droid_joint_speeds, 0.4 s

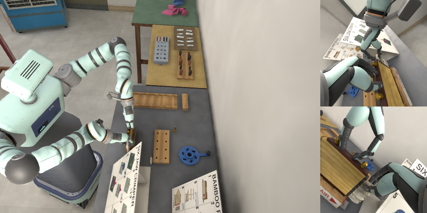R joints 133 43 -106 113 67 -57 118, 543 48 139, 19 17 -97, 91 34 24, 5, tips 10 30 104, 17 47 105, 3 48 105. L joints 119 78 -88 116 119 -61 30, 511 133 172, -4 5 -100, -64 77 6, 20, tips 12 -23 105, 18 -55 105, 4 -56 105. Torso joints 139. Base. Camera 837 -374 1063, -20 59 -78, 93 37 5

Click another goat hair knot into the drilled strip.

[-0.03, 0.08, -0.01, 0.02, -0.03, 0.04, -0.05, 1.00, 0.000, 0.000, 0.000, 0.000, 0.000, 0.000, 0.000, 0.000, 0.000, 0.00, -0.01, 0.00, -0.01, 0.00, 0.00, 0.01, 0.65, 0.000, 0.000, 0.000, 0.000, -0.002, 0.000, 0.000, 0.000, 0.000, 0.000, 0.000, 0.000, 0.000]
